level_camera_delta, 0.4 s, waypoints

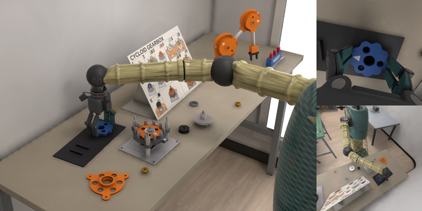R -221 1010 1518, 0 100 0, 56 0 83, 93. Base. Camera 1888, 1 51 86, 100 -1 0

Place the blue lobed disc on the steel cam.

R504476497500493500490 B500500500
